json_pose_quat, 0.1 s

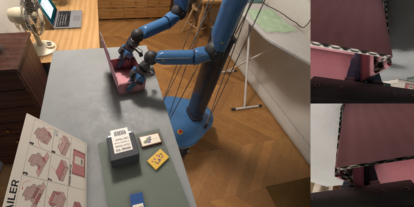R 520 -93 32, 57 4 -82, -7 100 0, 13. L 506 132 37, 58 4 -81, -7 100 0, 12. Base. Camera 649 909 833, -25 -60 -76, -95 30 7
{"right": {"position": [0.520, -0.093, 0.032], "rotation": [0.299, -0.035, 0.954, 0.010], "gripper": 0.013}, "left": {"position": [0.506, 0.132, 0.037], "rotation": [0.306, -0.036, 0.951, 0.011], "gripper": 0.012}, "base": [0.000, 0.000, 0.000]}

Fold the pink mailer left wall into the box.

{"right": {"position": [0.520, -0.093, 0.030], "rotation": [0.310, -0.040, 0.950, 0.011], "gripper": 0.004}, "left": {"position": [0.504, 0.133, 0.018], "rotation": [0.308, -0.038, 0.951, 0.010], "gripper": 0.010}}
